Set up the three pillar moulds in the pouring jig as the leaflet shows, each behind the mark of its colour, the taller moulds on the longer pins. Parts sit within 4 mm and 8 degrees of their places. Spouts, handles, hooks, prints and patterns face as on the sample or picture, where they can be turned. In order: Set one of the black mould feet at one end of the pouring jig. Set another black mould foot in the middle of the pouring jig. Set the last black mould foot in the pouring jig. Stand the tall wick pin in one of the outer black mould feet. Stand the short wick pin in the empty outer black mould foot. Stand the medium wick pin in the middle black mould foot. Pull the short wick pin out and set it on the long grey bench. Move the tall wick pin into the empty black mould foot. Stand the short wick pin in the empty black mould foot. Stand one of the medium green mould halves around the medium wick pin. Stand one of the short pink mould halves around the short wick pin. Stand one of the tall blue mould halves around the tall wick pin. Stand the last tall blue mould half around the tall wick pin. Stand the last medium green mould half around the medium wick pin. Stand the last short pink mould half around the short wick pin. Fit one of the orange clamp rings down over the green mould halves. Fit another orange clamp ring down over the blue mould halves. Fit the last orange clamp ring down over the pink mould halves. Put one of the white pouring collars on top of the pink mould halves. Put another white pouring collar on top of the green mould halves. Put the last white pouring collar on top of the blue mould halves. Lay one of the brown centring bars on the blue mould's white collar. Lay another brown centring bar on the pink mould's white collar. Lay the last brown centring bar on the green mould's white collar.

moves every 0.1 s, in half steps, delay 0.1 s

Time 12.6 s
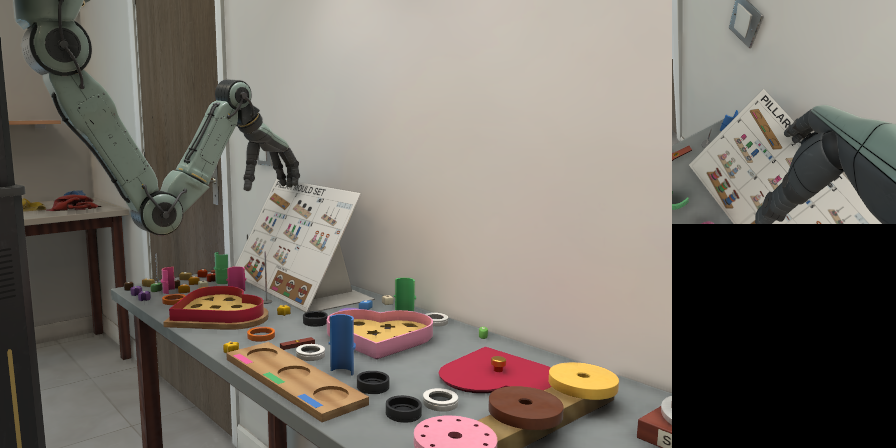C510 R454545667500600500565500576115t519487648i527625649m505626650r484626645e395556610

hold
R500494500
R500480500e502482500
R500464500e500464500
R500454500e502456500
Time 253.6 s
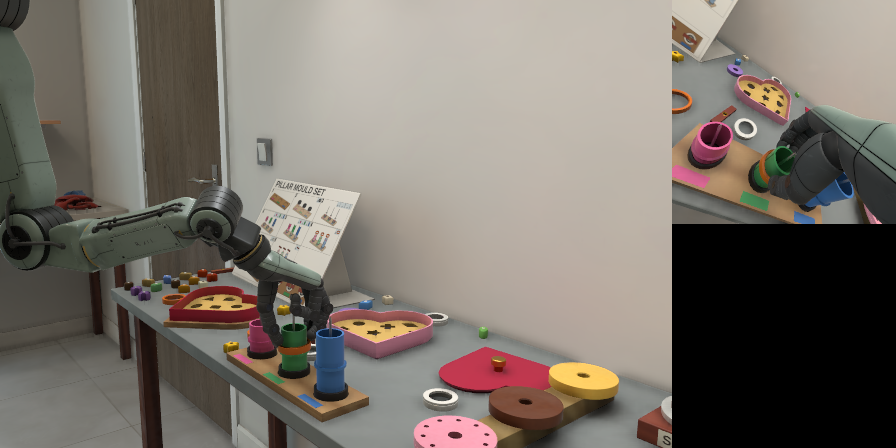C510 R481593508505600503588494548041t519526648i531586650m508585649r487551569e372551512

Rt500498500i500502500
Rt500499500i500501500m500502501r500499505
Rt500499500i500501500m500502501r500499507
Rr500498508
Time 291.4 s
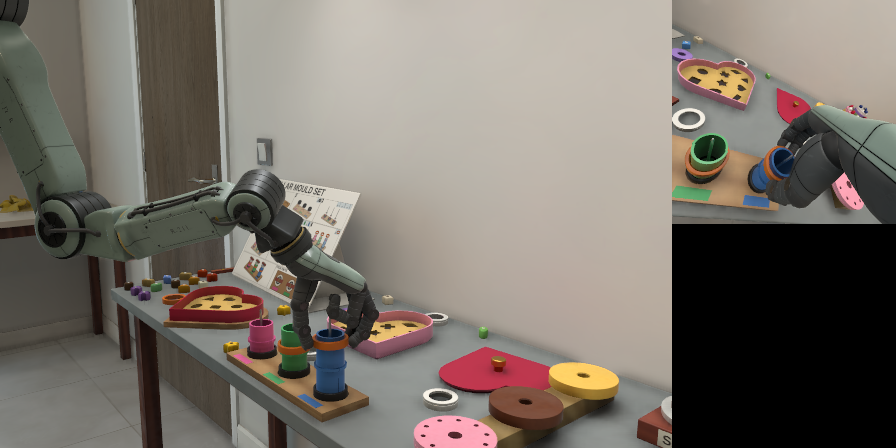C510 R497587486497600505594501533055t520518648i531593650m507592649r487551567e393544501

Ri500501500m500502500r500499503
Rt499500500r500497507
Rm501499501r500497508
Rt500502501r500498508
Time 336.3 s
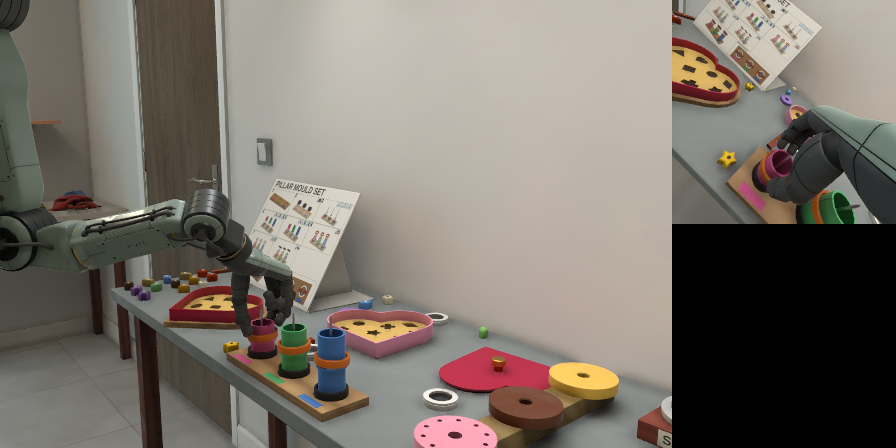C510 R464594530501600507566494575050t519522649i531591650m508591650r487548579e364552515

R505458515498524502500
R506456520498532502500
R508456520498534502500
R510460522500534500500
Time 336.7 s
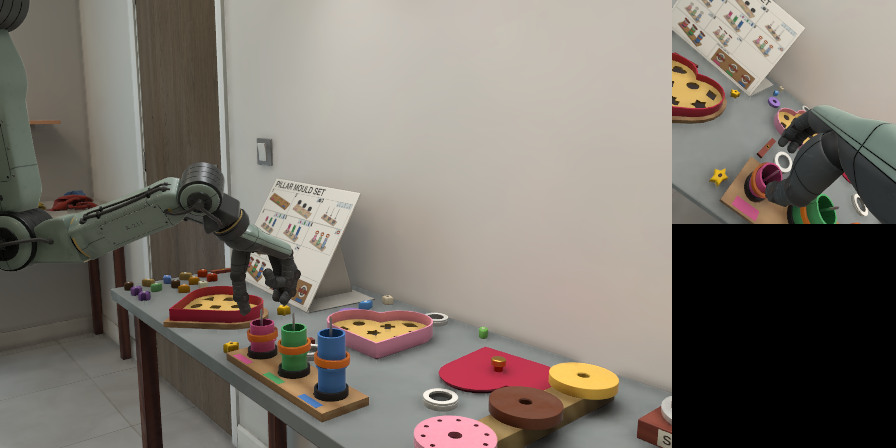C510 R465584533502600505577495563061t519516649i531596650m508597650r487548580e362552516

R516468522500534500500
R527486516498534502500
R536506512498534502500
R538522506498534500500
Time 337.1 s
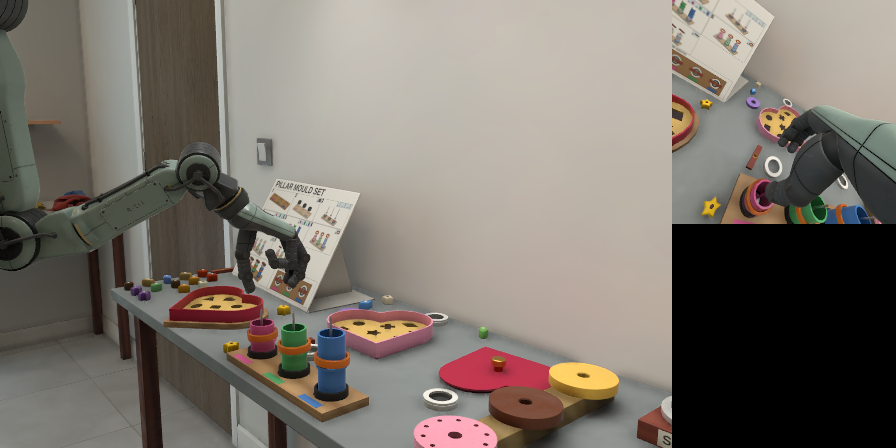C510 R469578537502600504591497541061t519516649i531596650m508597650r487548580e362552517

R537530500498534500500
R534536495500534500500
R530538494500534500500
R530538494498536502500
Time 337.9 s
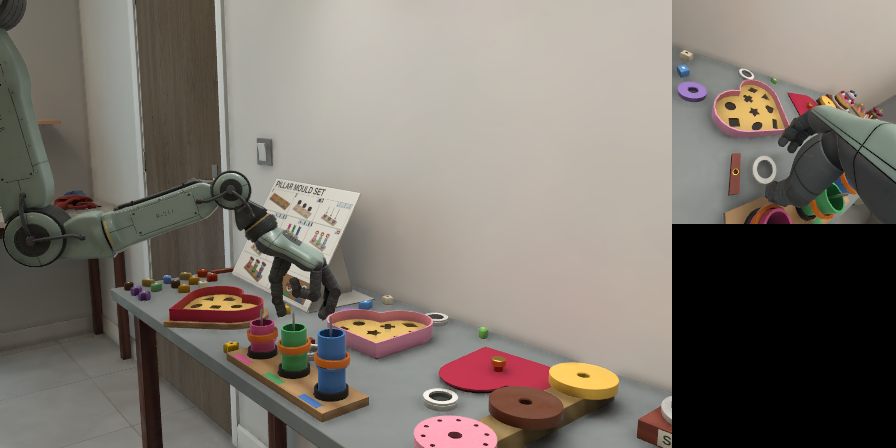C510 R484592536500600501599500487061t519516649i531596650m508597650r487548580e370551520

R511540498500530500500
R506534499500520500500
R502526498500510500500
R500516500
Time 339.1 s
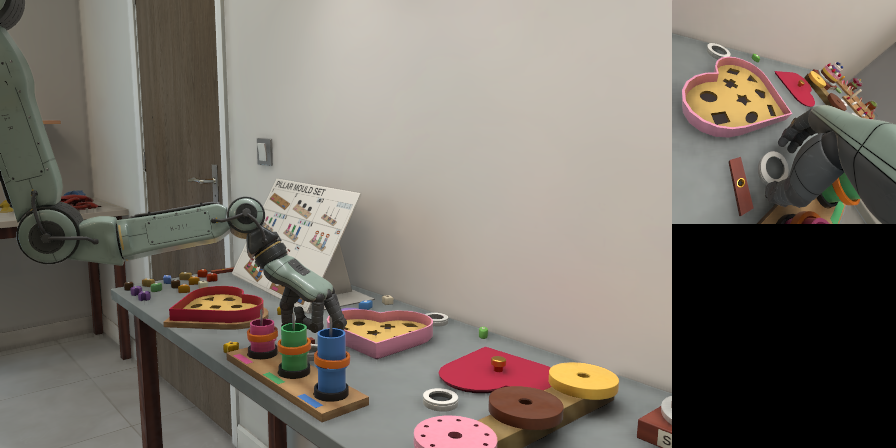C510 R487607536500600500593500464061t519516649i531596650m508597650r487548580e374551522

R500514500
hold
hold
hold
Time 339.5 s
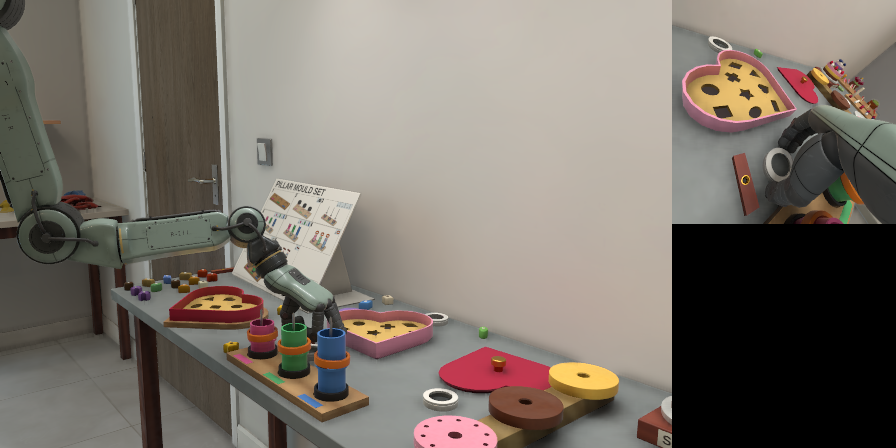C510 R487610536500600500593500464061t519516649i531596650m508597650r487548580e374550522

Rt500505500i500496500m500497500
Rt500507500i500493500m500493500
Ri500495500m500490500
Rt500505500i500494500m500495500
Rt500501500i500499500m500501500
Rt501505499i499498499m500500499r500500498
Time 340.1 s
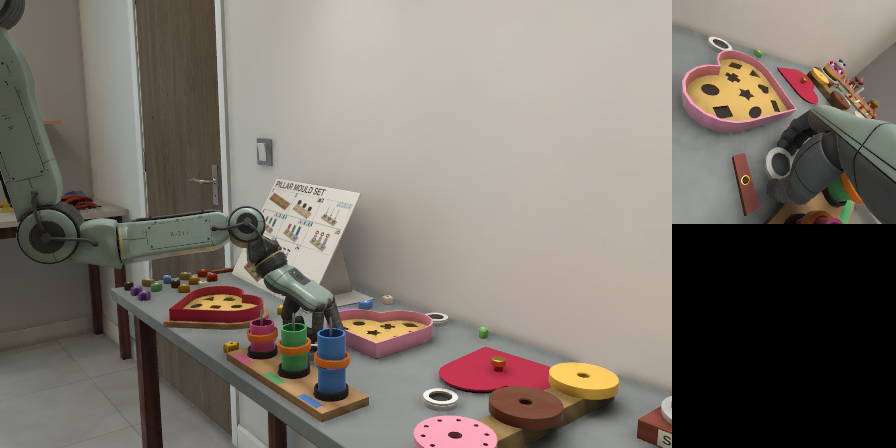C510 R487610536500600500593500464051t519520649i531591650m508590650r487548580e374551522

Rt501507498i499497499m500498499r500500496
Rt501508498i499496499m500496499
Rr500500496
Rt500506500r500500497
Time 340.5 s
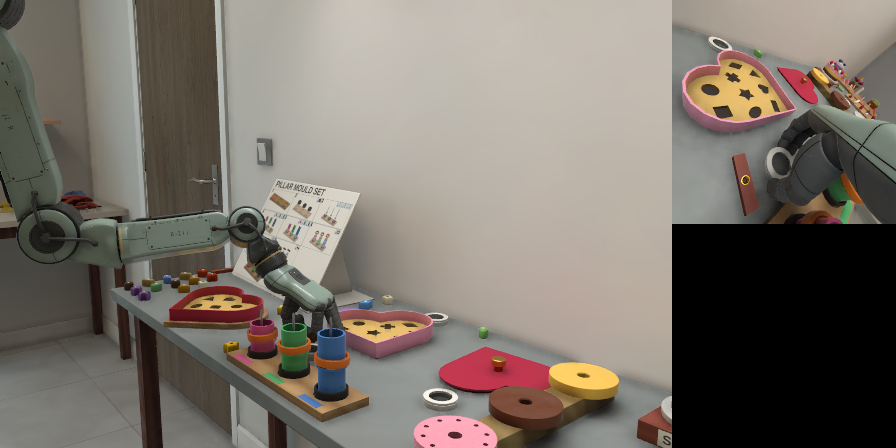C510 R487610536500600500593500464050t520522648i531591650m508591650r487548576e374551522

Rr500500497
Rr500501497
hold
R500490500i500496500r500501497
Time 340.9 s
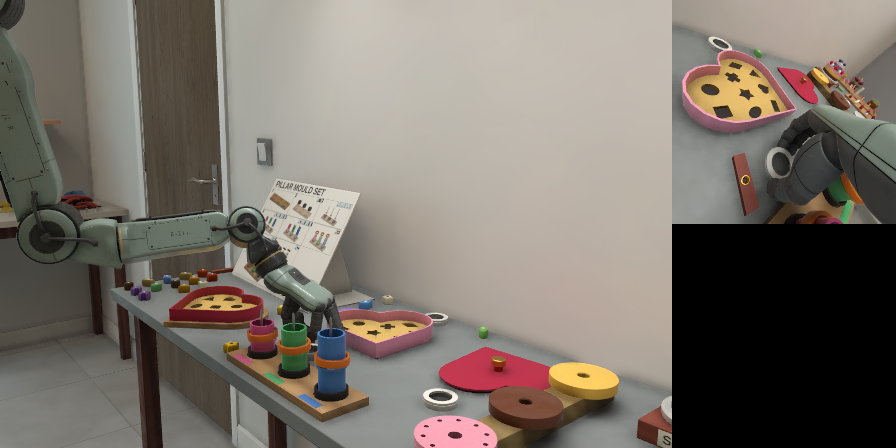C510 R487610536500600500593500464050t519521649i531591650m508590649r487549573e374551522

R500470500
R496446497
R489422492t500507499r500501499
R477412483
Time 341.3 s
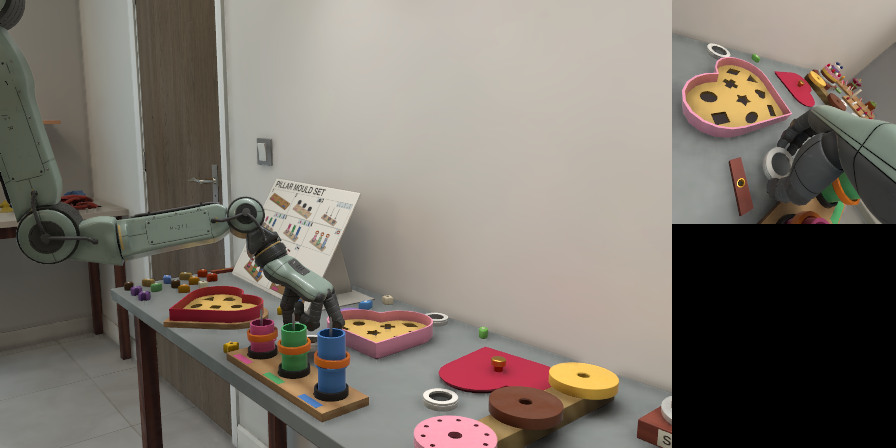C510 R487604536500600500593500464050t519521649i531591650m508590649r487550570e373551521

R463410474
R452416467
R446428466
R448450477
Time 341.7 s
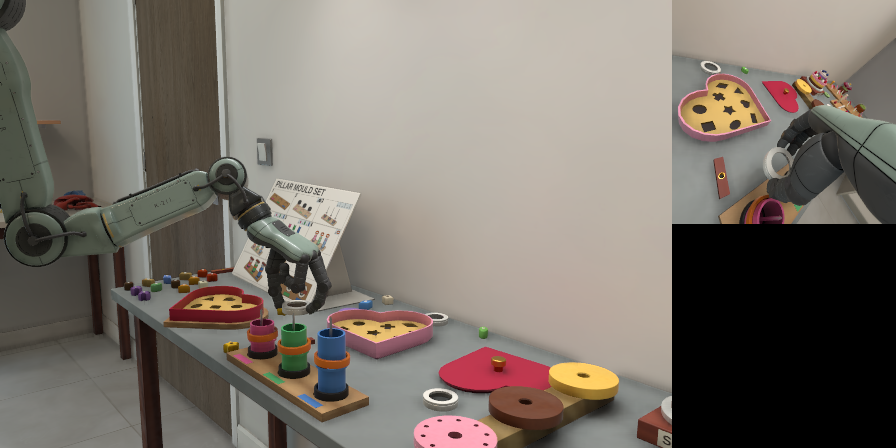C510 R479584530501600500593499464050t519522649i531591650m508590650r487551569e368551520

R451482492
R456514507
R462540516
R472550517
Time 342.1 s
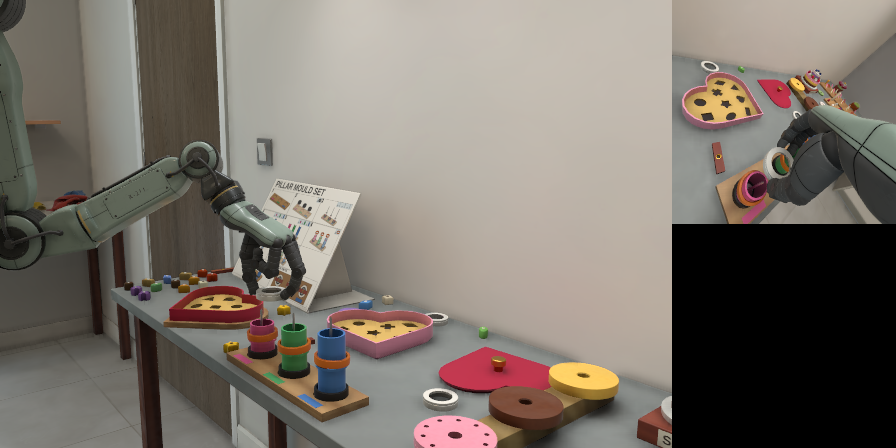C510 R468579528500600500593500464050t519522649i531591650m508590650r487551569e359552518

R484548509500498502500
R495532503
R500514502500500500500
hold
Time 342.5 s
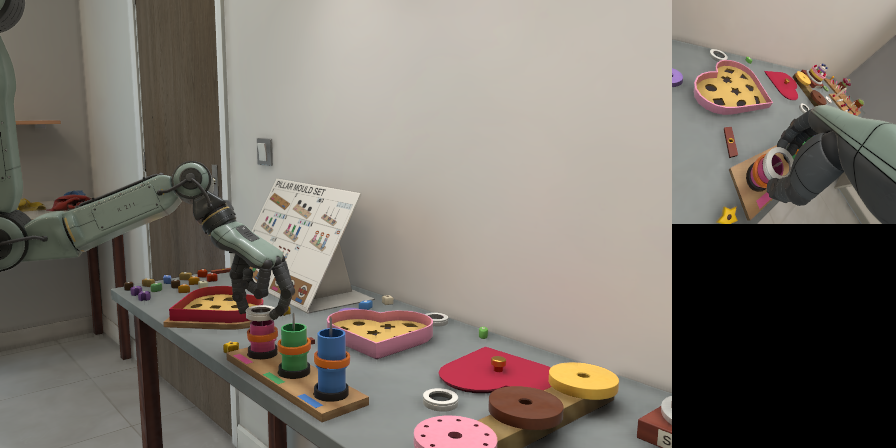C510 R464589530499600500594500465050t519522649i531591650m508590650r487551569e353552516

hold
hold
R500506500500500498500
R500512500502500498500
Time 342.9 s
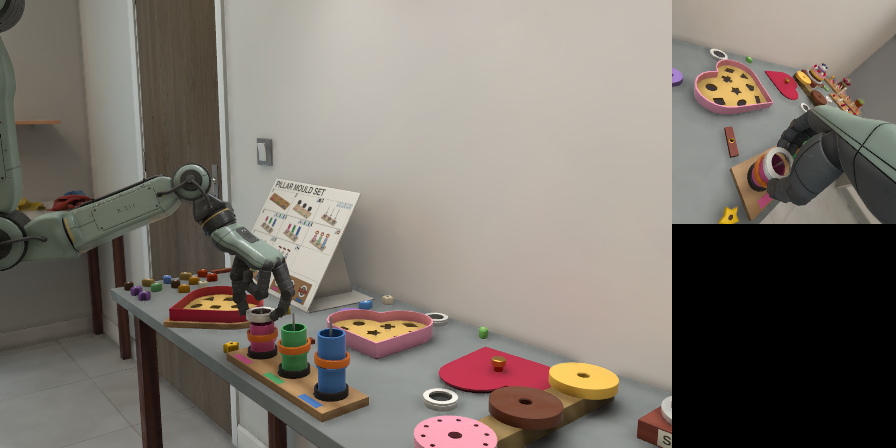C510 R464589530500600500593500464050t519522649i531591650m508590650r487551569e353552516

R498514500502500498500
R500514500
R500514500
R500510500
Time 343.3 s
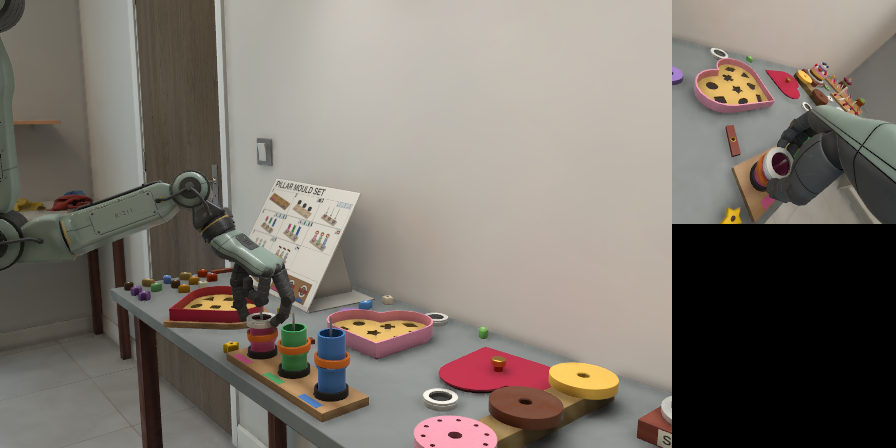C510 R464592530501600501593499464050t519522649i531591650m508590650r487551569e352552516

R500506500
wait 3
Rt500503500i500498500m500499500
Rt500501500i500499500m500499500
Rt500499500i500501500m500501500
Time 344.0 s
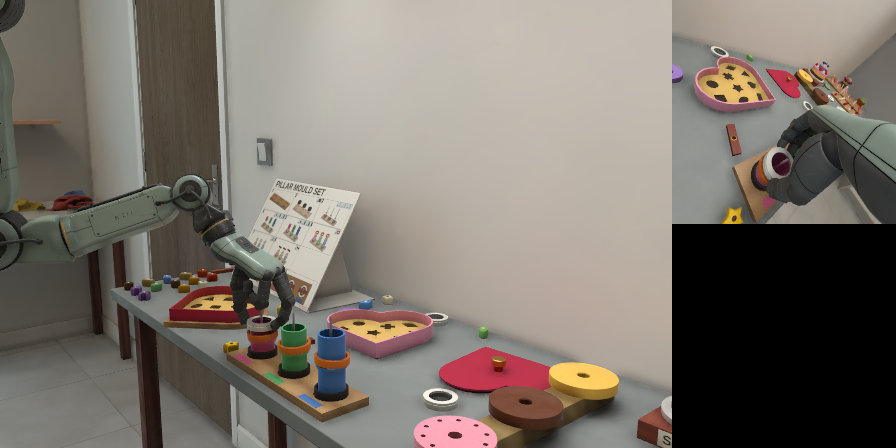C510 R464593530501600501593499464050t519521649i531591650m508590650r487551569e351552516

hold
Rt500499500i500502500m500502500
Rt500499500
Rt500496500i500504500m500504500
Rt500497500i500503500m500503500r500499502
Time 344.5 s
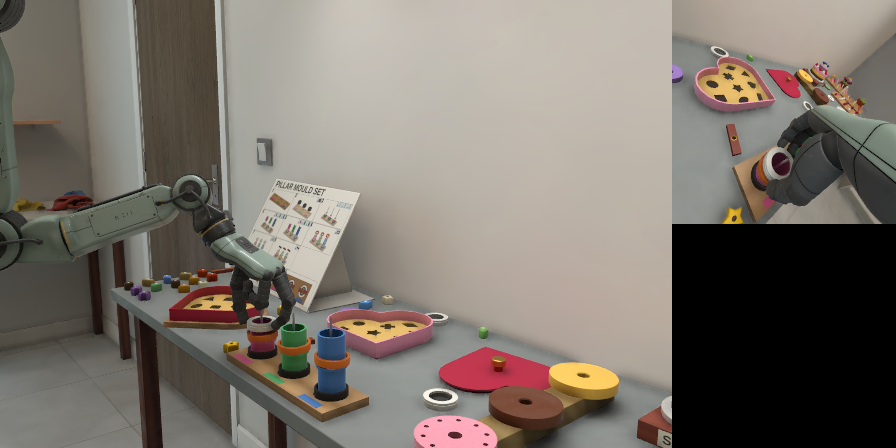C510 R464593530501600501593499464054t519520649i531593650m508592650r487551569e351552516

Rr500498506
Rr500498507
Rr500499507
Rr500500505
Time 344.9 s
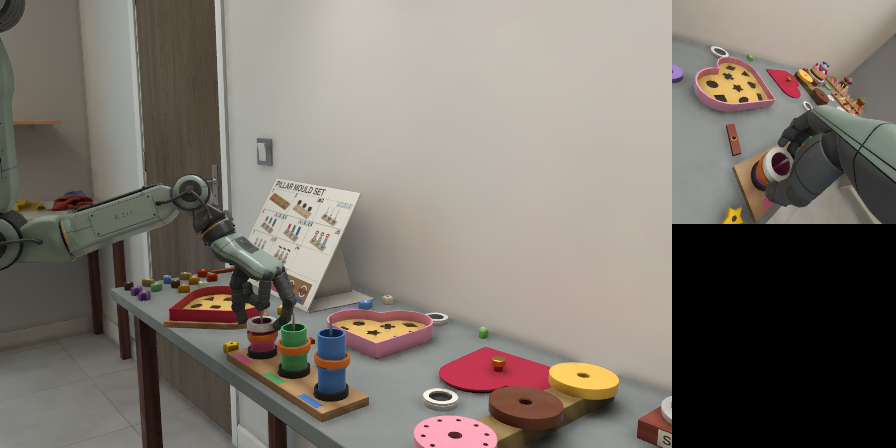C510 R464593530501600501593499464059t519517649i531595650m508595650r487549574e351552516

hold
hold
R500480500t500501500i499499500m500499500r500500501
R502462500
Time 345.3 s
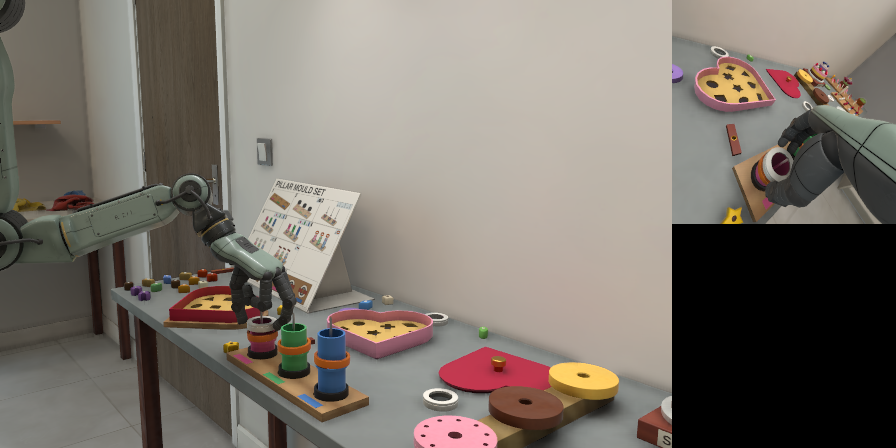C510 R464593530501600501593499464060t519517649i531595650m508595650r487549579e351552516

R513458505500502500500
R529464510
R552478517502504498500
R567494520504506499500
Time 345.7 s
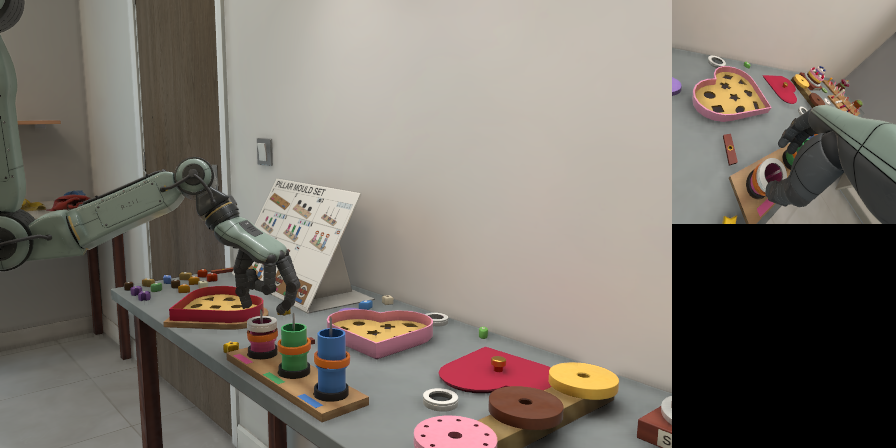C510 R467585531501600501593499464058t519517649i530595650m508594650r487548580e357552517

R560502515
R542502507502502500500
R520500502
R504500501500502498500
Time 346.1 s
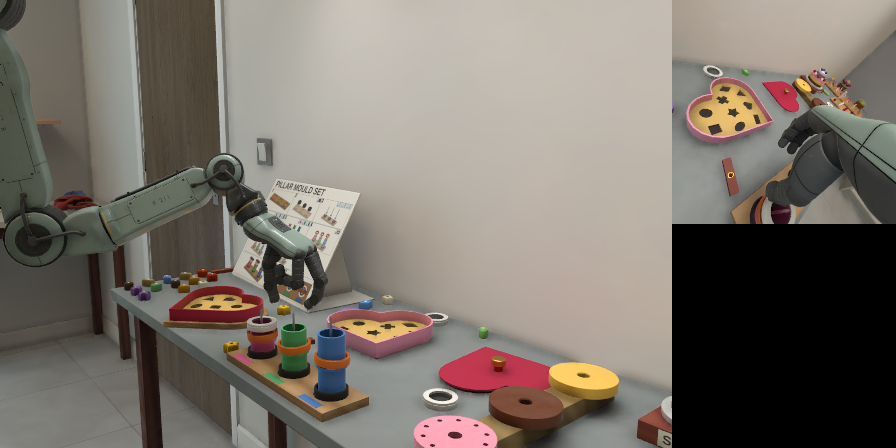C510 R480585535501600503592500461058t519517649i530595650m508594650r487548580e369551520

R498500500
hold
B501500500
B507500500
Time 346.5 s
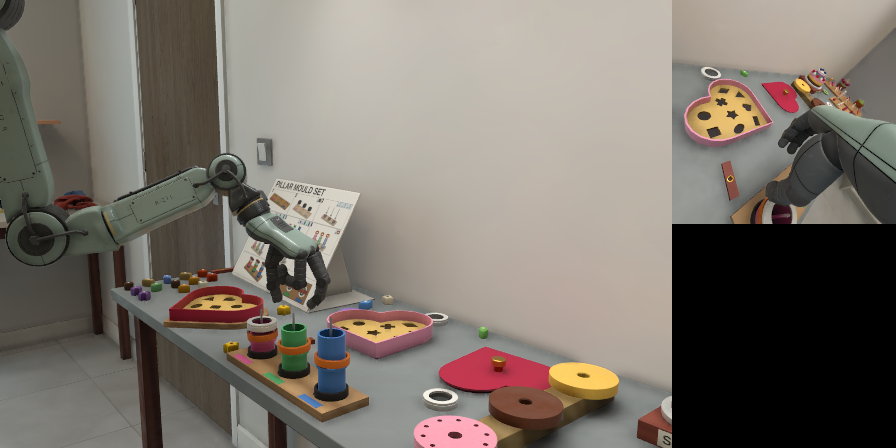C510 R480585535502600503592500460058t519517649i530595650m508594650r487548580e369551521

B519500500
B532500501
B542500501
B548500501
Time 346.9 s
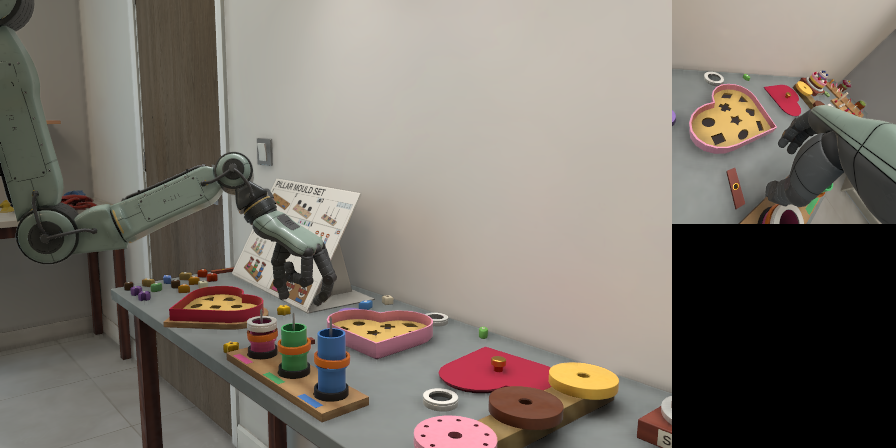C510 R485584540502600504592500460058t519517649i530595650m508594650r487548580e374551527

B551500501
B551500501
B546500501
B538500501
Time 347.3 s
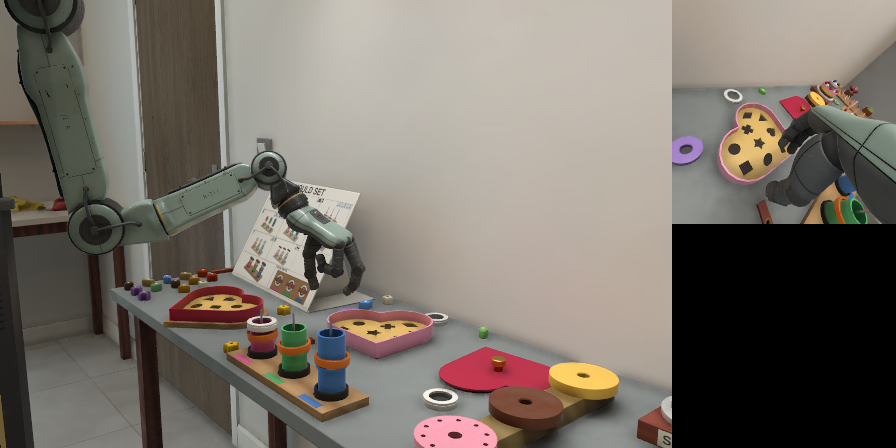C510 R499585559502600503592500460058t519517649i530595650m508594650r487548580e388551544

B528500500
B515500500
hold
hold
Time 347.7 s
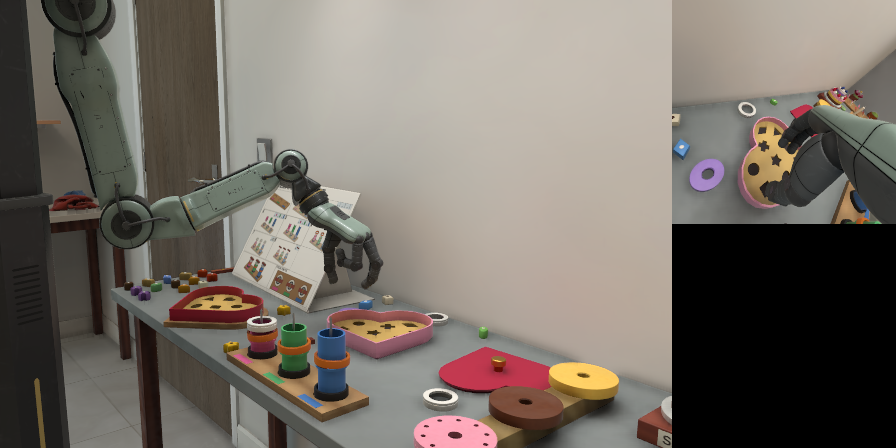C510 R507585570501600503592500460058t519517649i530595650m508594650r487548580e396551554

hold
hold
hold
hold
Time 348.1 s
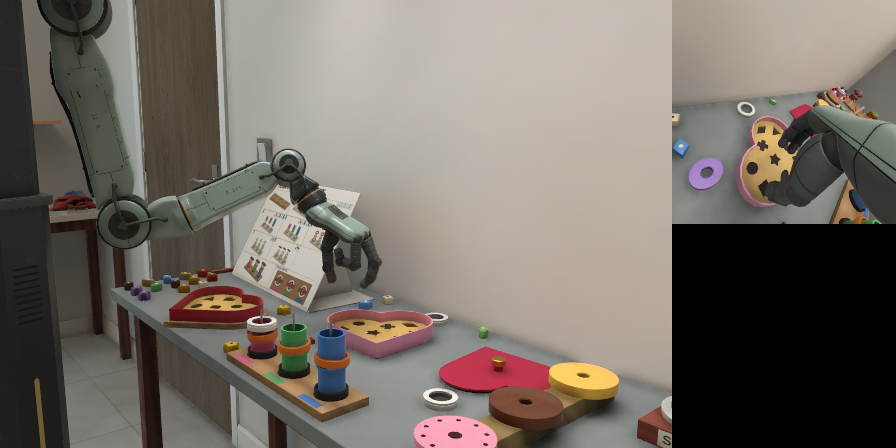C510 R506585569502600503592500460058t519517649i530595650m508594650r487548580e396551554

hold
hold
R516504503
R535510509502502500500
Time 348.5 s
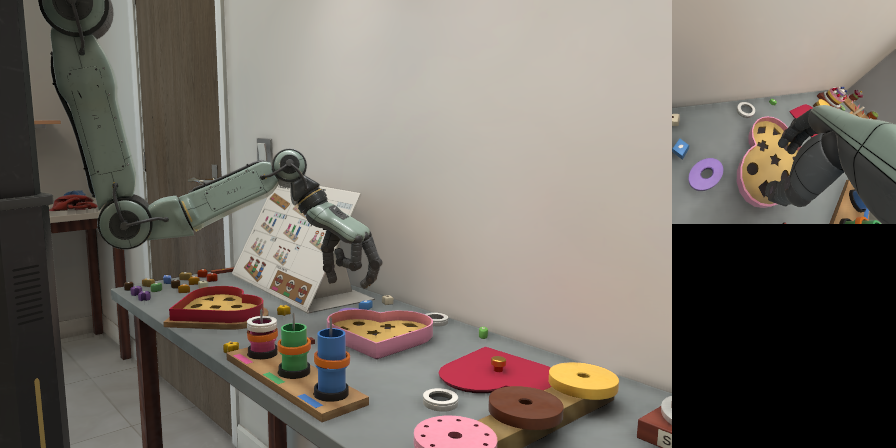C510 R507585569502600503592500460058t519517649i530595650m508594650r487548580e396551554

R556516516502506498500
R572520519502506498500
R581522521505506497500
R587522523505508497500
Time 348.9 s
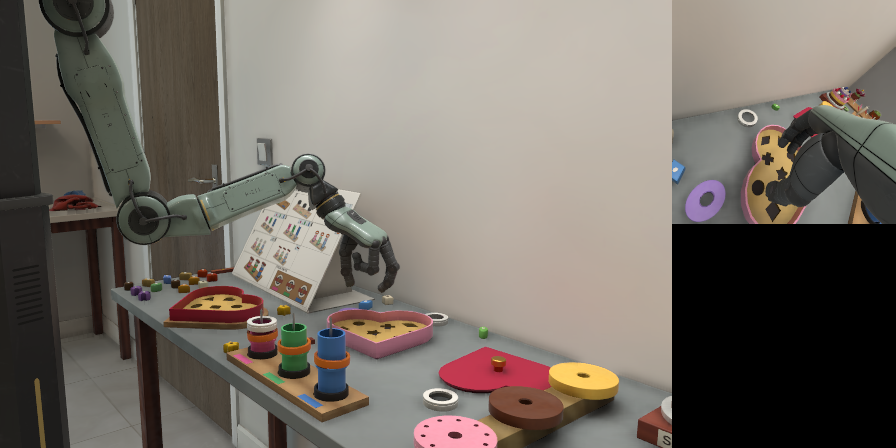C510 R518588572502600505590500457058t519517649i530595650m508594650r487548580e406549557

R589524525505508497500
R591524525505506497500
R585524524505508495500
R579524521505510495500
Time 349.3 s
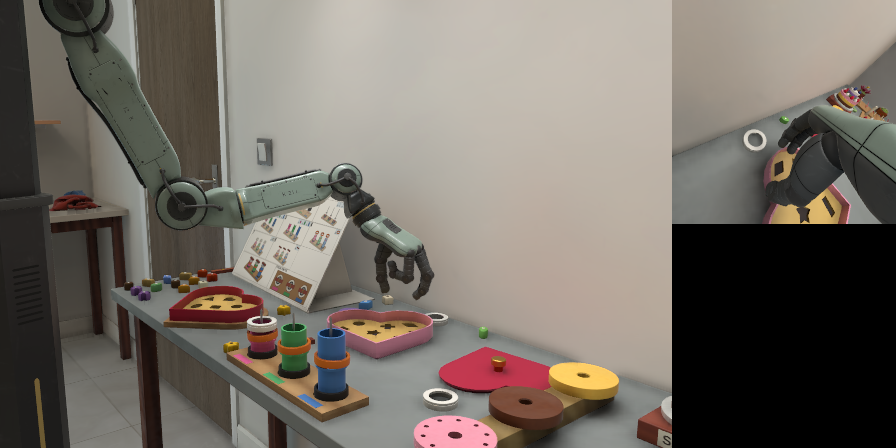C510 R538594578503600508588501453058t519517649i530595650m508594650r487548580e424542562

R568526518
R554524515503502496500
R533524509
R514522503
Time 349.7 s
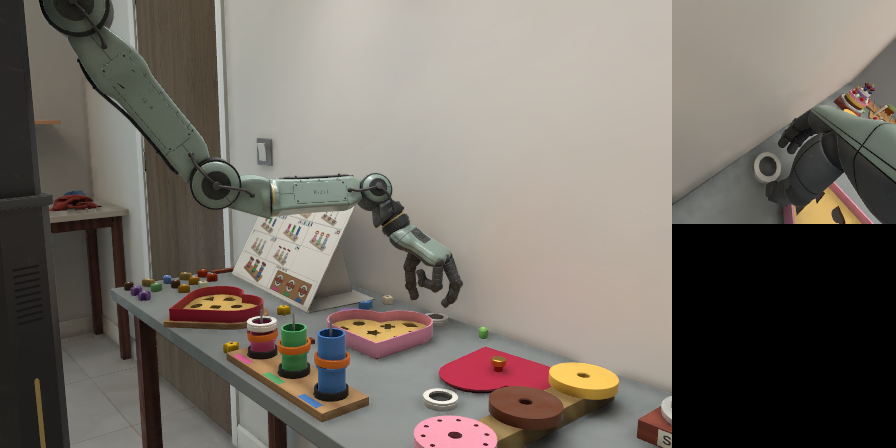C510 R553599582505599511586501449058t519517649i530595650m508594650r487548580e439533566

R502514500
hold
hold
R500516502
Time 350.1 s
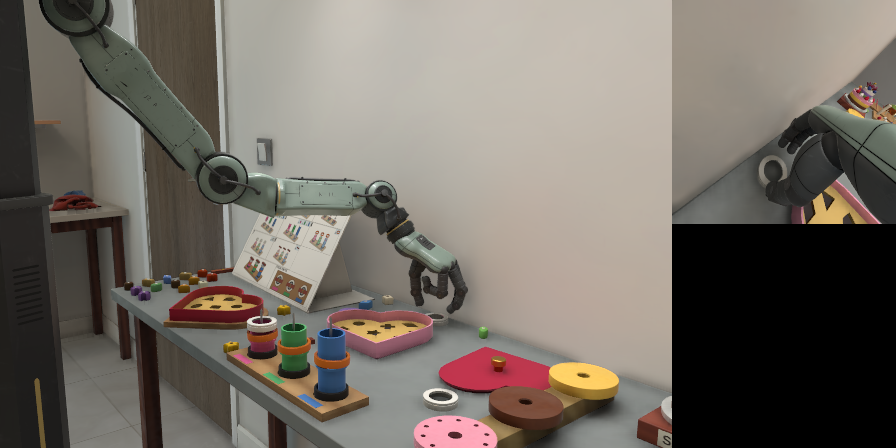C510 R555603583506599511586500449058t519517649i530595650m508594650r487548580e441531566

R500534502498500500500
R500534502
R500526502
R500514502
